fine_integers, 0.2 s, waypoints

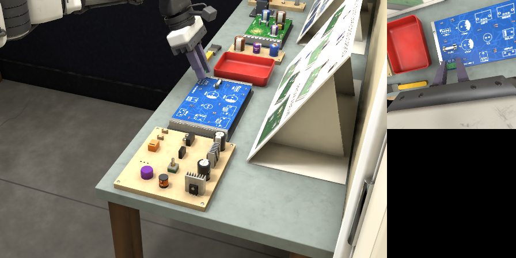R 895 168 56, 20 -37 -91, -87 -50 1, 22. Base. Camera 217 -598 612, 53 62 -58, 77 -64 1
89462,16847,5551,24843,-14367,5401,2171,0,0,0

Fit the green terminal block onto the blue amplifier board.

89565,16875,5110,24822,-14494,5385,0,-7,7,0
